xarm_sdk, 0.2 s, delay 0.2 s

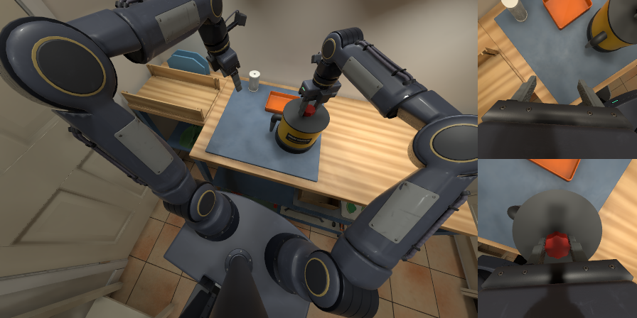R 536 10 186, 0 -1 -100, 64 -77 0, 42. L 461 292 266, 26 -14 -96, -49 -87 0, 80. Base. Camera 30 31 633, 41 22 -89, 47 -88 0
right.set_servo_cartesian([536.1, 9.8, 185.8, 179.8, 0.3, 39.8])
right.set_gripper_position(327)
left.set_servo_cartesian([461.0, 291.9, 265.7, -179.9, -17.1, -29.1])
left.set_gripper_position(618)
base.move(0.0, 0.0, 0.0)

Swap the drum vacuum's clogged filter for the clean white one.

right.set_servo_cartesian([535.2, 10.4, 186.0, 179.8, 0.3, 41.9])
right.set_gripper_position(450)
left.set_servo_cartesian([460.8, 292.1, 265.6, -179.9, -17.1, -29.1])
base.move(-0.1, 0.0, 0.0)
